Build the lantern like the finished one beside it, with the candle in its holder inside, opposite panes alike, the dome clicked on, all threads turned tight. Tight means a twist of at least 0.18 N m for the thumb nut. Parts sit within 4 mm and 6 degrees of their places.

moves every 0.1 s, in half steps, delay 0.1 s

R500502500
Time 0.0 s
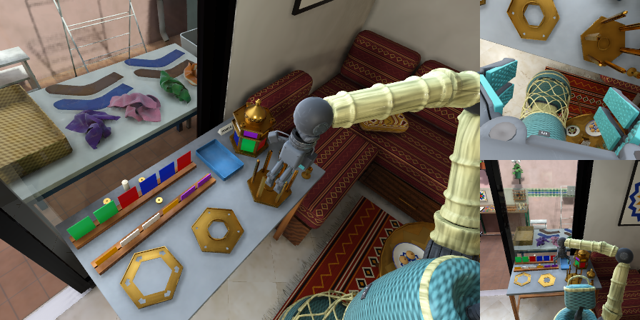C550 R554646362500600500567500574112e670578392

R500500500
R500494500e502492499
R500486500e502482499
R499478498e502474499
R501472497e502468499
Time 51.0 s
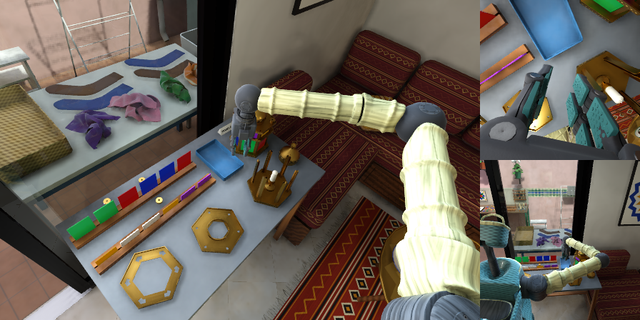C550 R517680416500600499600500495033e631602384

R408526514503536501500
R408526514501536502500
R408526514501536502500
R412528513502536499500e410518513
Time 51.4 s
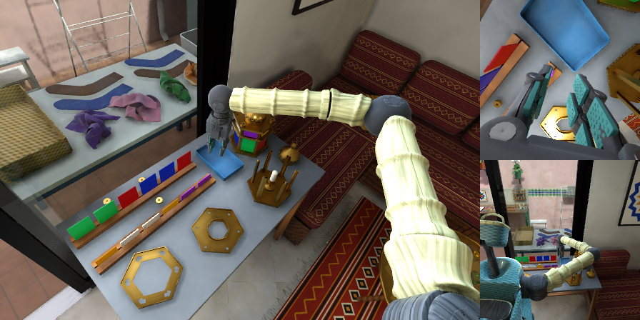C550 R497686419500600499594500467033e610603389

R414528515503536501500
R414528515501536502497
R424524512501532502500
R435520510503526501500
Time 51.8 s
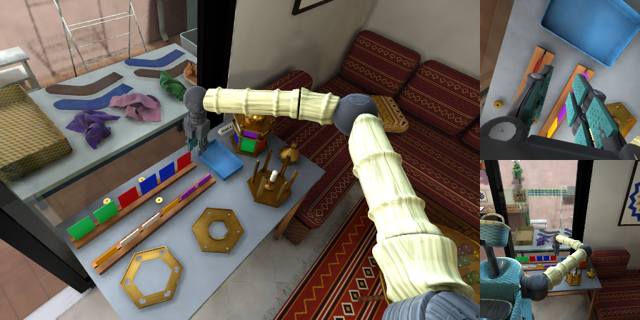C550 R478692422500600499582499443030e590607390

R450516507503520501500
R463514506501516502500e464520497
R477518506501510502500
R488522501
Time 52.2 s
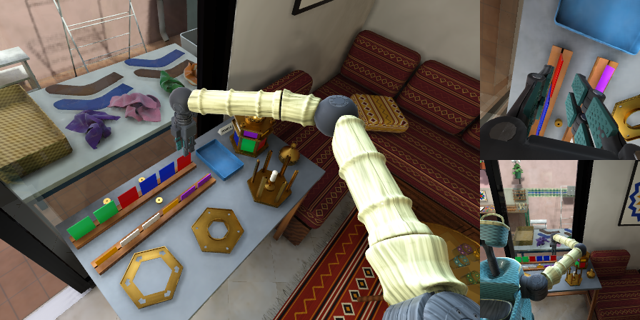C550 R469696423500600500574499433030e581610390

R493512500
hold
R502500499
hold
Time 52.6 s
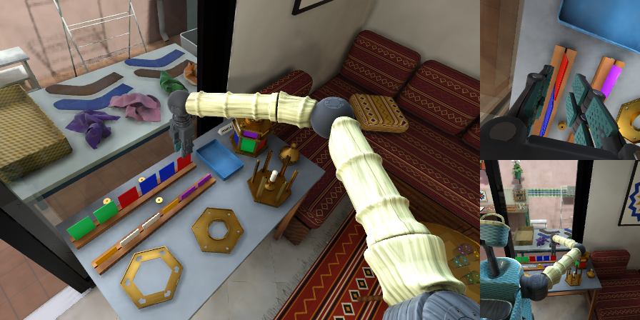C550 R468698423500600500574500433030e580611390

R503500501500502500500
hold
R499504498500500500500
R498516497
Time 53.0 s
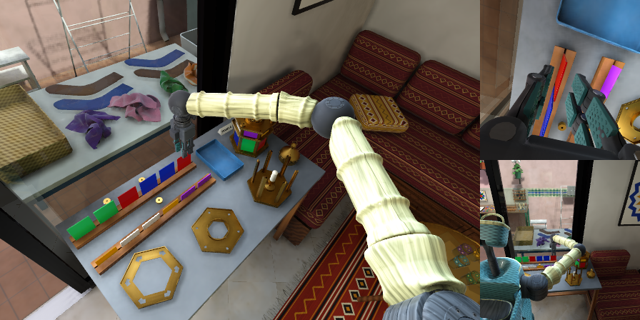C550 R469698424500600500574500433030e580611390

R499528496
R501534497
R499532498e494520499
R499526498e499520498
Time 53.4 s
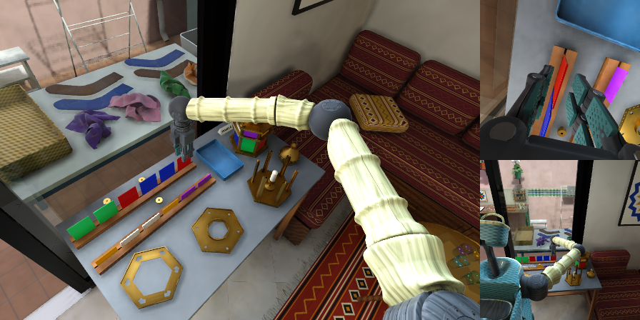C550 R468705423500600500574500433030e579613389

R499518498
R499508498500498500500
hold
hold
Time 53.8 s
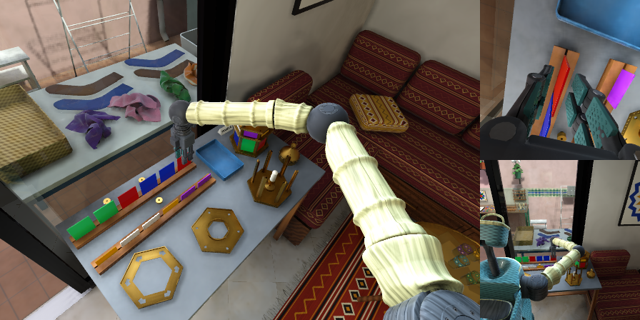C550 R468708423500600500575500433030e578615389

R501498497500500500470
hold
hold
hold
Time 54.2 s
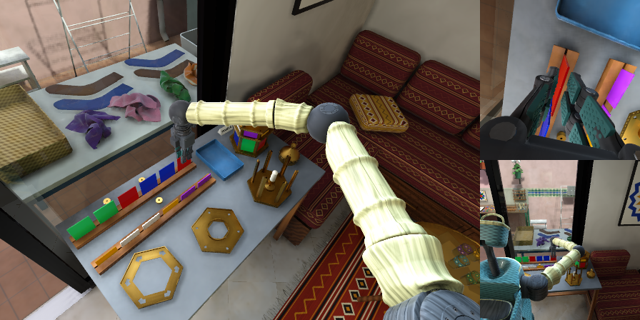C550 R468708423500600500575500433002e579615389

hold
hold
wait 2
R500476500
R500452500
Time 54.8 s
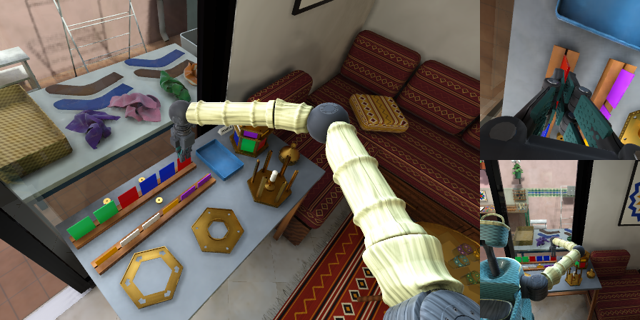C550 R468706423500600500575500433002e579614389

R499430498e511470502
R499420498e516470502
R504424499e514464503
R510434501e520468501
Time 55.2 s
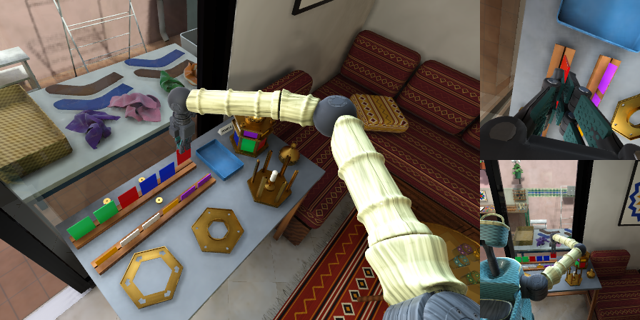C550 R469690423500600500575500433002e582607390

R522444497e530476502
R534452497
R548464497
R561472498
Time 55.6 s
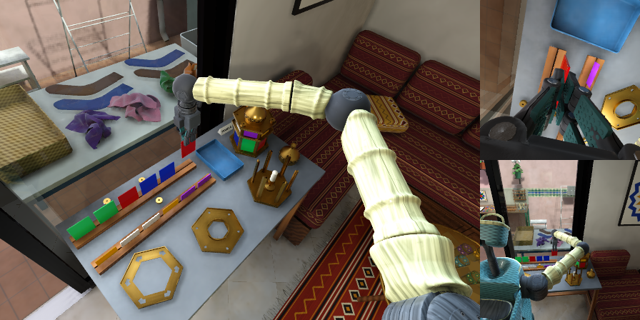C550 R476680423500600500575500433002e591602390

R577476496e578490498
R586476495e586494495
R595474494500502500500e593490491
R600474495e601492485
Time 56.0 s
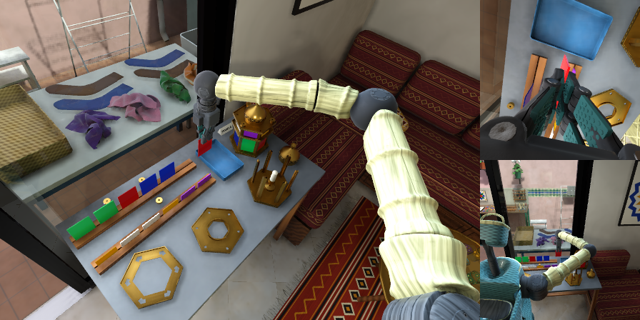C550 R495675422499600501574501433002e610599389

R605474495e599498482
R603472496
R603474496
R603474496
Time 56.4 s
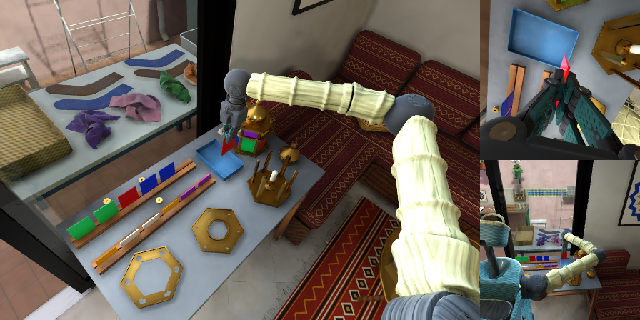C550 R518669421499600501574501433002e633598384

R599474496
R593480495e583510466
R582486496
R568494498499502498500
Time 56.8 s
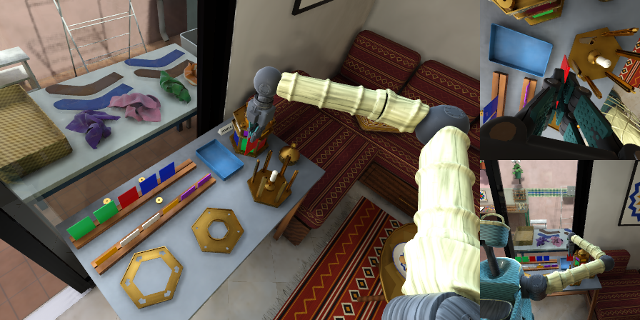C550 R539665420499600501574501433002e651599376

R554496498
R541498497
R525502498
R513508498
